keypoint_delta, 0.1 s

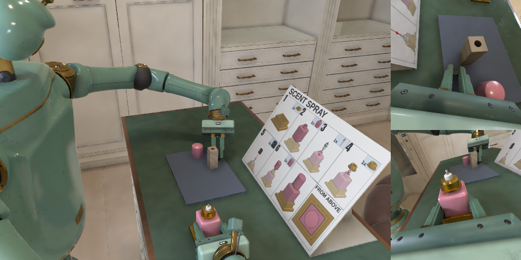R 29 598 584, -28 21 94, 96 0 28, 50. L 74 613 923, -2 72 -70, -100 -1 1, 14. Base. Camera 639, 0 49 87, 100 1 0

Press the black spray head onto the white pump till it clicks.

R500500500510499503490499497 L499486500515499500487499500 B500500500
